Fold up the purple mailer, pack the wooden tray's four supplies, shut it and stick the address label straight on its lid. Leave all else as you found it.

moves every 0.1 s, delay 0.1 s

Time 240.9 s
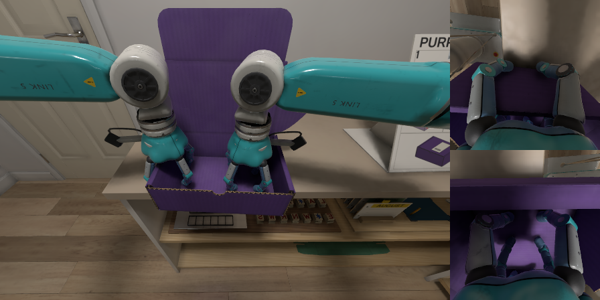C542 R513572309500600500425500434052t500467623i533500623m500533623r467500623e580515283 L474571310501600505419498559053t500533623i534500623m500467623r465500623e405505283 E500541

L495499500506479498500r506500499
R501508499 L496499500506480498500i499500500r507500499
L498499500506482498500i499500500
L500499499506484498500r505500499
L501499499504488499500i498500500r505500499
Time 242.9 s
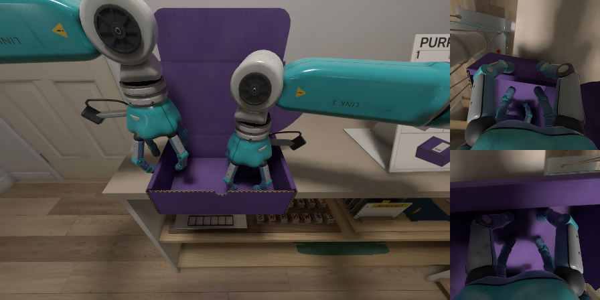C542 R513572309500600500426500433052t500467623i533500623m500533623r467500623e581515282 L473555308501600501418500557053t500533623i531500623m500467623r468500623e403499285 E500541

L481490503499523500500i502500500
L486500502499516500500
L495506500i502500500
L500508500
L500508500e499501499
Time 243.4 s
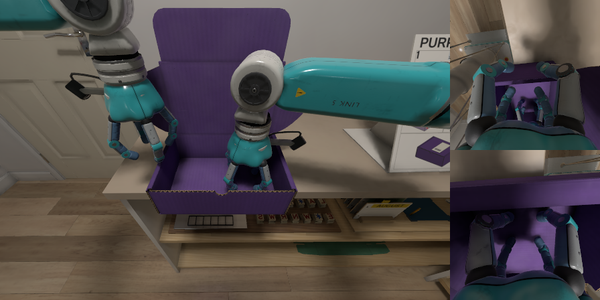C542 R513572308500600500426500433052t500467623i533500623m500533623r467500623e580515283 L467551309500600500437500578053t500533623i532500623m500467623r467500623e398495285 E500541

L499508500
L499507501
L499507501m500500501
Ri503500502
hold
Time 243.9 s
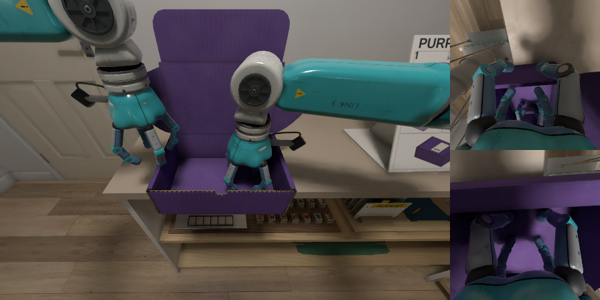C542 R513573309500600500426500433052t500467623i532500623m500533623r466500623e580515283 L467553309501600499437501578053t500533623i532500623m500467622r467500623e398495285 E500541

Lm500499502
Ri504500502 L498506501m500499503
Rr497500501 L498507502501500501500
L498506503
L498496502m500499503
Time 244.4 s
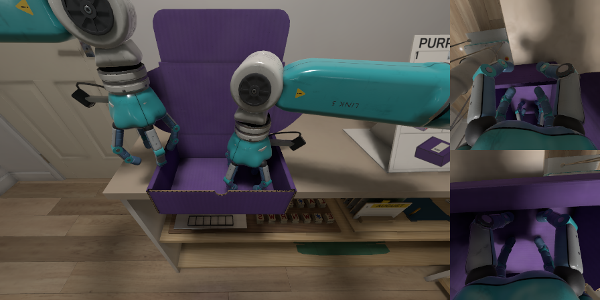C542 R513572309500600500426500433052t500467623i532500623m500533623r466500623e580515283 L467553309502600499438502578053t500533623i532500623m500467622r467500623e398495285 E500541

L497484501t500504500i505500500m500495503r495500500
R501506499r498500501 L490470497501498501500t500513500i513500500m500486501r487500500
R501505500i504500502 L481462492501496501500t500519500i520500500m500482499r481500500
R499505506 L473462490501495500500
R497505513 L468464490500495500500
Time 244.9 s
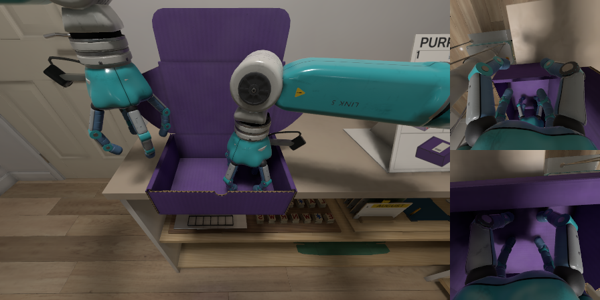C542 R513572309500600500426500433052t500467623i533500623m500533623r467500623e580515282 L463543307500600500435500576076t500544623i543500624m500455625r457500623e393490284 E500541

R497505518i501500502r496500502 L466467490499495500500
R497506520i496500501 L467470492499495500500
R497506520i491500500 L479481496
R497506521i486500499
R497506521i483500499r494500501
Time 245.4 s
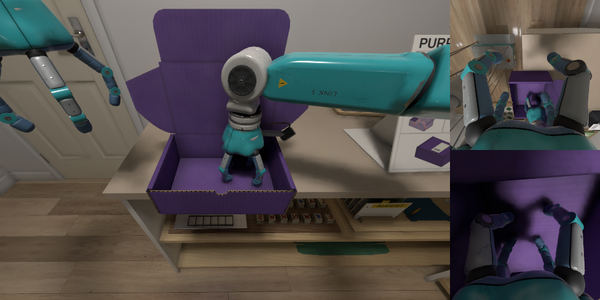C542 R510572316501600499425500434052t500467623i546500625m500533623r469500623e575512285 L447527303501600500429500571092t500553623i553500623m500447624r448500623e379479276 E500541

R497506520i481500498 L500500501500499500500
R496506520i481500498r493500501
R496506520i481500497
R496506519i483500497r493500501
R496506518
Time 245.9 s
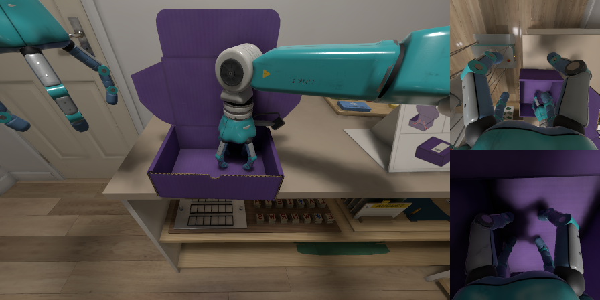C542 R508572326500600499425500434052t500467623i533500623m500533623r469500623e567509287 L446527303500600500429500570092t500553623i553500623m500447624r448500623e379479276 E500541

R498505512t500499501i501500501r491500502
Ri508500502
Ri510500502m500500501r491500502
hold
R501505501t500498501i507500501 L498497501500502500500t500504500i503500500m500497499r496500500
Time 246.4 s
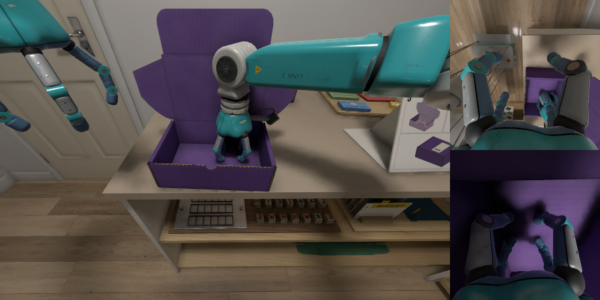C542 R506572331500600501425500433052t500468623i527500622m500533623r468500623e564507288 L446527303500600500429500570092t500553623i553500623m500447624r448500623e379479276 E500541

R500505506i507500501r491500502 L487487502500511500500t500512500i512500500m500488499r488500500
R498505512i507500501 L476475503500520500500t500516500i516500500m500484500r484500500
R497505515i507500501 L469470503499524500500r487500500
R496503514t500497501m500500501 L469469503499525500500
R498498505 L469469504500526500500t500502500
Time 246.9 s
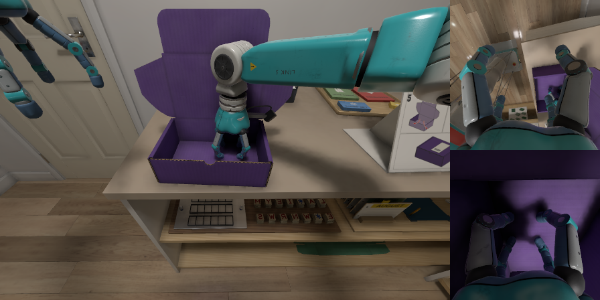C542 R505572335500600500425500434052t500468623i532500623m500533623r467500623e559505288 L438519303500600500448500585122t500568623i567500623m500432623r433500623e373473271 E500541

R500491495500499499500t500493501i509500501m500504501r487500502 L469469504500526500500
R500483489500498500500t500487500i512500500m500513500r480500499 L469468502500525500500
R500475489t500482499i516500499m500519499r483500498 L469468501500525499500
R500464492500499500500i512500499r491500498 L469469501500526500500
R501455495r498500499 L469469502500526500500
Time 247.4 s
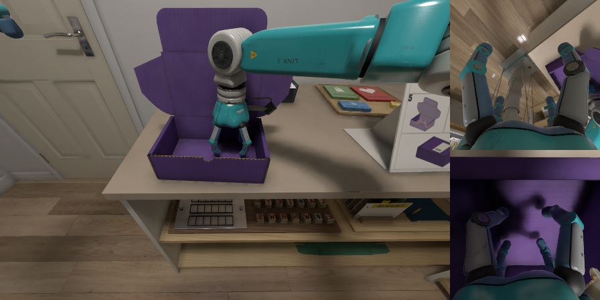C542 R504566333500600500426500432075t500455624i546500623m500543624r449500624e562504289 L421502305500600500492500600126t500570623i569500623m500431623r430500623e365463260 E500541

R506453492i503500500 L469469502500525500500
R513455488499499500500 L471471502500524500500
R522462481 L483482500500515500500
R529470477
R534481474 L500498499
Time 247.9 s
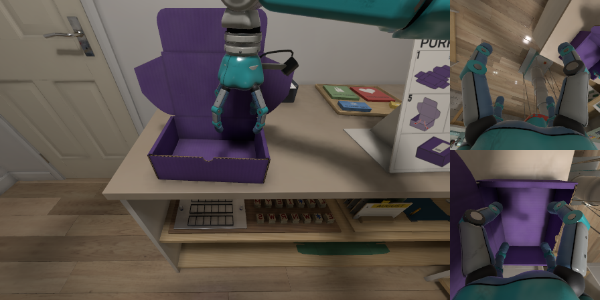C542 R510544327500600500428500431092t500447623i553500623m500552623r447500623e574496293 L407489306501600500533500594126t500570623i569500623m500431623r430500623e362456253 E500541

R537487472500499500500e545496494
R538490471e546492492 L500499499
R539492471499499500500e546487490
R539493471e544488487
R539492471
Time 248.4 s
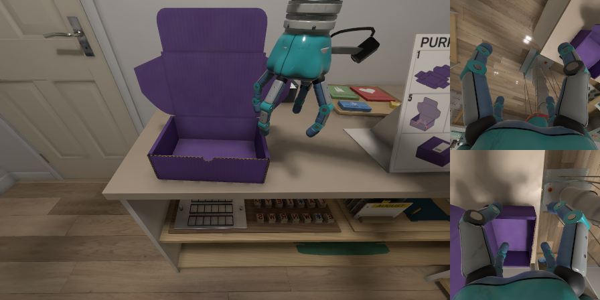C542 R532536311500600501428500430092t500447623i553500623m500552623r447500623e603492287 L406488306500600500533500594126t500570623i569500623m500431623r430500623e362456252 E500541

R539492471
R538492471500499500500
R538492471
R537492473
R523495483
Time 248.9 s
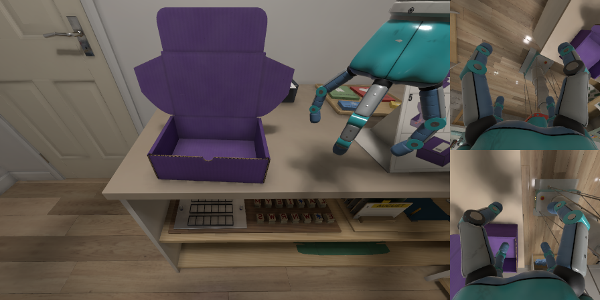C542 R553533296500600501429500430092t500447623i553500623m500552623r447500623e624488274 L406488306500600500533500594126t500570623i569500623m500431623r430500623e362456252 E500541

hold
hold
R499499500
hold
hold
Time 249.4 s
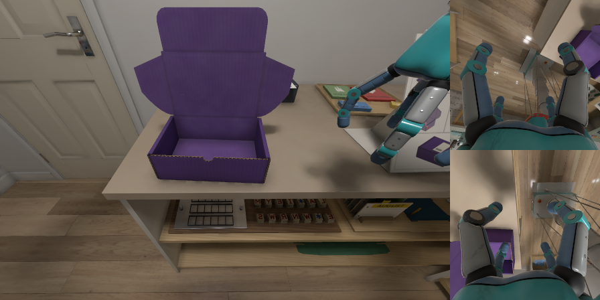C542 R556532293500600500429500430092t500447623i553500623m500552623r447500623e626487273 L406488306500600500533500594126t500570623i569500623m500431623r430500623e362456252 E500541

R500498499 L500498499
R500498498 L500498498
R501499498
hold
hold
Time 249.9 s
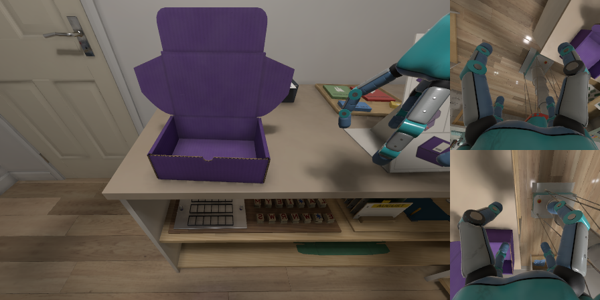C542 R557532293500600500429500430092t500447623i553500623m500552623r447500623e626487273 L407488306500600500533500594126t500570623i569500623m500431623r430500623e362456252 E500541

L500499500
E508500
E531498
E564495
E597493
E620491
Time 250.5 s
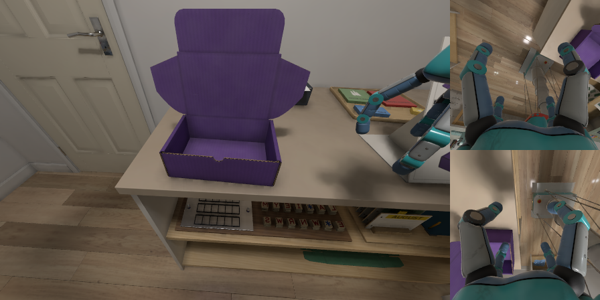C541 R566532283500600500419500442092t500447623i553500623m500552623r447500623e631487252 L420488320500600500548500588126t500570623i569500623m500431623r430500623e368456274 E509541

E626490
E615491
E587493
E552496
hold
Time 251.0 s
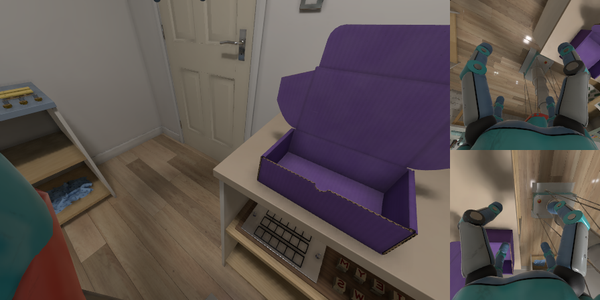C539 R585533240500600500400500493092t500447623i553500623m500552623r447500623e625488180 L481489349500600500587500549126t500570623i569500623m500431623r430500623e412457337 E541538

hold
hold
hold
hold
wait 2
B500500496
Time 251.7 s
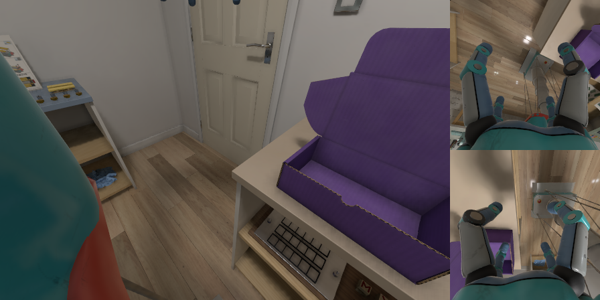C538 R586533233500600500400500502092t500447623i553500623m500552623r447500623e620489169 L491490350500600500591500542126t500570623i569500623m500431623r430500623e422458345 E546538

B500500489
B500500480
L499499498500501500500 B500499472
L500498498 B500499466
R500499499 B500498460
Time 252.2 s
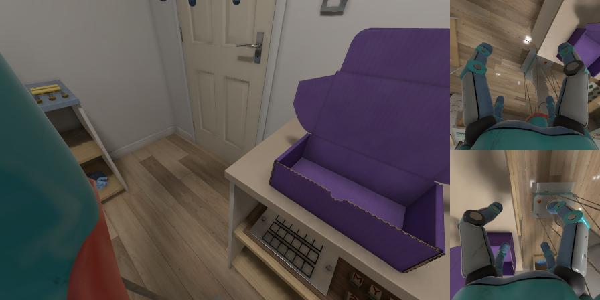C538 R586533233500600500400500502092t500447623i553500623m500552623r447500623e621489171 L491490350500600500591500541126t500570623i569500623m500431623r430500623e420458344 E546538

B500496455
B500495448
L500499500 B500494443
B500492439
B500491434
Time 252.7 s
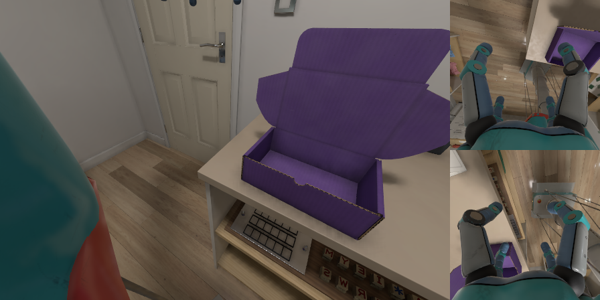C538 R586533233500600500400500502092t500447623i553500623m500552623r447500623e620489169 L492489350500600500591500541126t500570623i569500623m500431623r430500623e422458345 E546538

R500499499 B500489428
L500499499 B501486425
B502484422
B502482420
L500499500 B503480418
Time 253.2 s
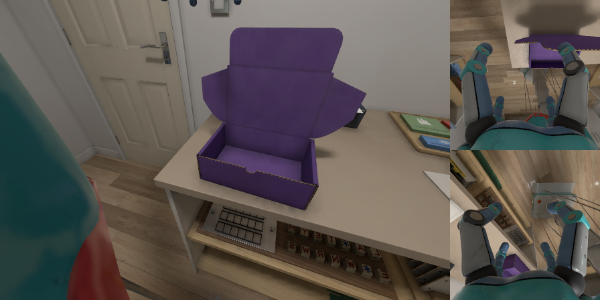C538 R586533233500600500400500502092t500447623i553500623m500552623r447500623e622489173 L492490350500600500591500541126t500570623i569500623m500431623r430500623e418458343 E546538

R500498499 B503477418
B504475421
B504473424
B503471427
B503468432
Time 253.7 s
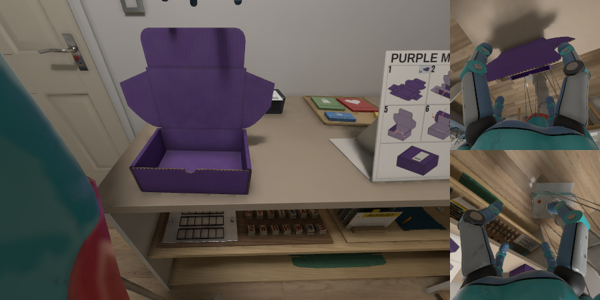C538 R586533232500600500400500502092t500447623i553500623m500552623r447500623e620488169 L492490350500600500591500541126t500570623i569500623m500431623r430500623e422458345 E546538

B502466429
L501499499 B502463432
B502461437
B502459442
B501456450
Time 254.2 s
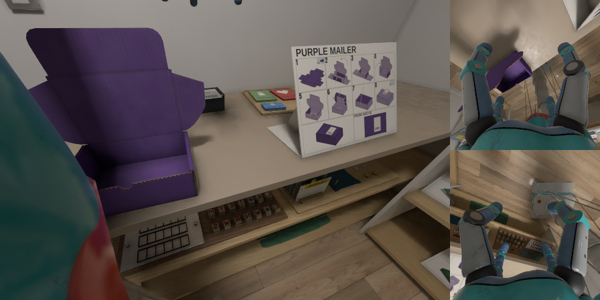C538 R586533232500600500400500502092t500447623i553500623m500552623r447500623e621488172 L492490350500600500591500541126t500570623i569500623m500431623r430500623e419458343 E546538

B500454456
B499452459
R500499500 L499499499 B499449465
B499448470
B499446476
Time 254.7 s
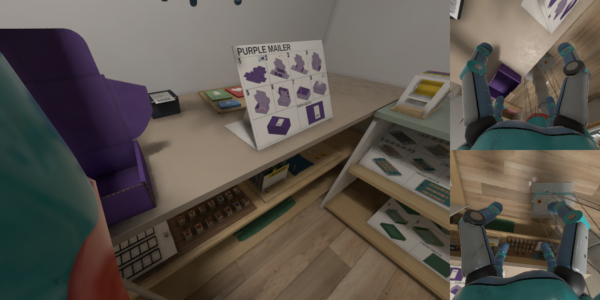C538 R586533233500600500400500502092t500447623i553500623m500552623r447500623e621488171 L492490350500600500591500541126t500570623i569500623m500431623r430500623e420458343 E546538

B498444484
B497443491
L497498499 B496442490
B496442488
B496441491
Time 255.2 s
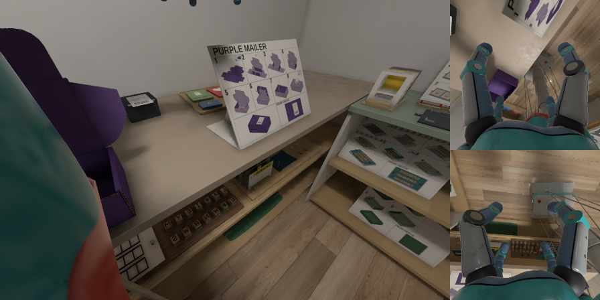C538 R586533233500600500400500502092t500447623i553500623m500552623r447500623e620488169 L491490350500600500591500541126t500570623i569500623m500431623r430500623e422458345 E546538

hold
hold
hold
R499499499500499500500
R499499499
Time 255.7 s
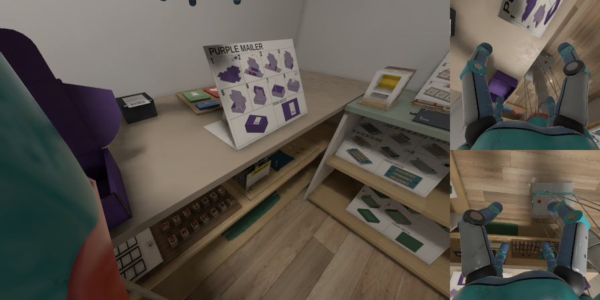C538 R586533233500600500400500502092t500447623i553500623m500552623r447500623e620488169 L491490350500600500591500541126t500570623i569500623m500431623r430500623e422458345 E546538

hold
hold
hold
hold
B502500500
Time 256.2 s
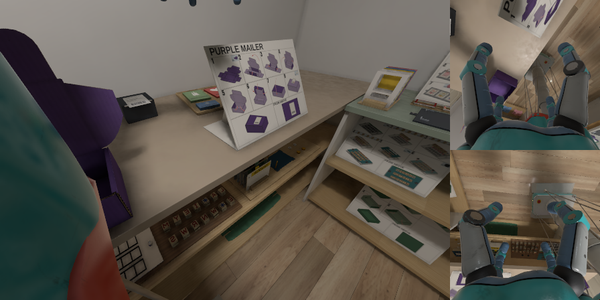C538 R586533233500600500400500501092t500447623i553500623m500552623r447500623e620488169 L491490350500600500591500541126t500570623i569500623m500431623r430500623e422458345 E546538

B507500500
B514500497
B521499491
B530499509
B539499514
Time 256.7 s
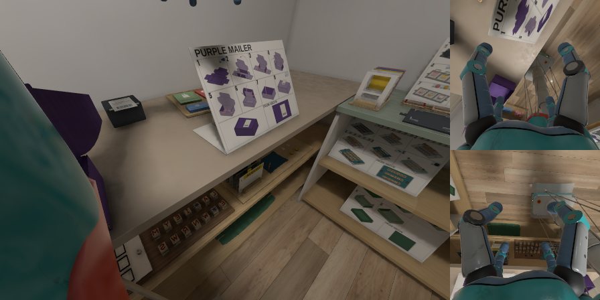C538 R586533233500600500400500501092t500447623i553500623m500552623r447500623e619488168 L492489350500600500591500541126t500570623i569500623m500431623r430500623e421458344 E546538

B548500513
B554500512
B561501511
B565502510
B568502509
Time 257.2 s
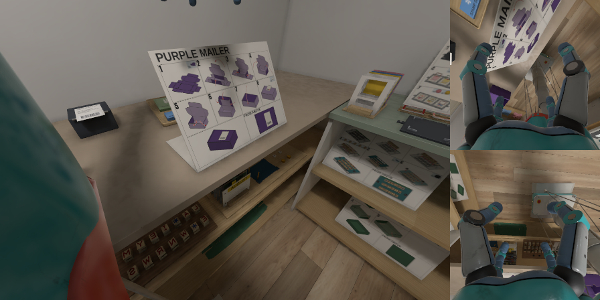C538 R586533233500600500400500501092t500447623i553500623m500552623r447500623e618488166 L491489350500600500591500541126t500570623i569500623m500431623r430500623e420458343 E546538

B571502506
B571503505
B570503504
B567503500
B564503497
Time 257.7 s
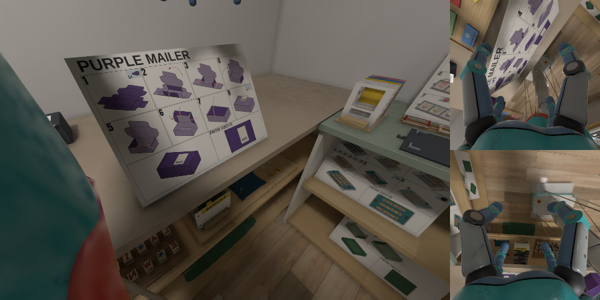C538 R586533233500600500400500501092t500447623i553500623m500552623r447500623e617488166 L491490350500600500591500541126t500570623i569500623m500431623r430500623e419458342 E546538

B558503496
B554503494
B547502493
B538502492
B529502492
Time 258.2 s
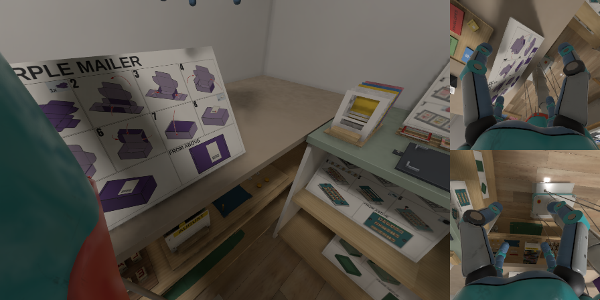C538 R586533233500600500400500501092t500447623i553500623m500552623r447500623e618488167 L491490350500600500591500541126t500570623i569500623m500431623r430500623e420458343 E546538

B521502492
B511502492
hold
hold
hold
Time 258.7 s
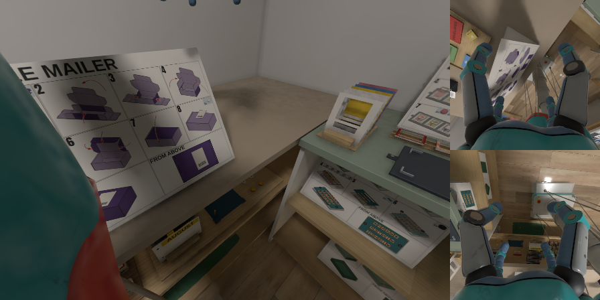C538 R586533233500600500400500501092t500447623i553500623m500552623r447500623e620488169 L491489349500600500591500541126t500570623i569500623m500431623r430500623e422458345 E546538

hold
hold
hold
hold
B500500500
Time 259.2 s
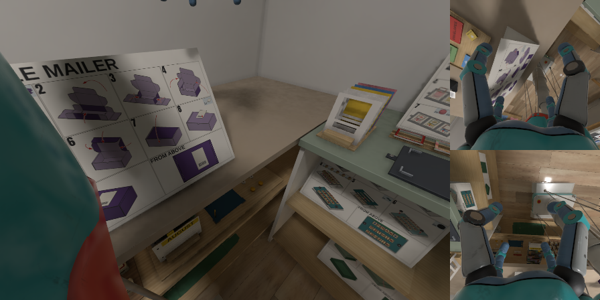C538 R586533233500600500400500501092t500447623i553500623m500552623r447500623e620488169 L491490350500600500591500541126t500570623i569500623m500431623r430500623e422458345 E546538

Li504500498m500499500r496500499
Lt500501500i513500495m500498500r490500496
Lt500502500i518500492m500497500r480500490
Lt500503500i520500489r481500489
Lt500502500i513500492r484500490
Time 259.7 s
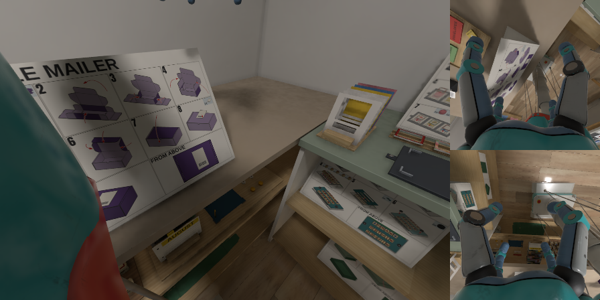C538 R586533233500600500400500501092t500447623i553500623m500552623r447500623e620488169 L491490350500600500591500541126t500571623i583500618m500428623r417500618e422458345 E546538

Li510500493r490500493
hold
hold
L481501510500499500500t500496500m500504500
L463502522t500495500m500505500
